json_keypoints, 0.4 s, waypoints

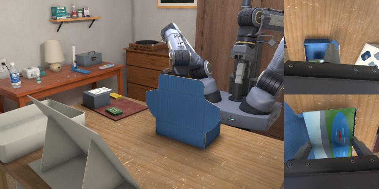R 524 -54 118, -1 -1 -100, -100 -5 1, 99. L 537 202 291, 26 2 -97, 96 5 26, 0. Base. Camera 1479 532 570, -72 -61 -33, -64 77 -1
{"right": {"points": [525.1, -53.3, 237.8, 583.9, -51.2, 117.4, 464.6, -57.1, 118.2]}, "left": {"points": [505.5, 200.0, 407.2, 546.4, 202.6, 293.9, 527.2, 201.5, 288.7]}, "base": [0.0, 0.0, 0.000]}

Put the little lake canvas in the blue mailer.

{"right": {"points": [530.4, -2.2, 231.1, 587.8, 0.1, 110.9, 471.9, -5.7, 111.4]}, "left": {"points": [505.9, 200.8, 406.9, 547.0, 203.3, 293.7, 527.3, 202.2, 288.4]}, "base": [0.0, -0.1, 0.000]}
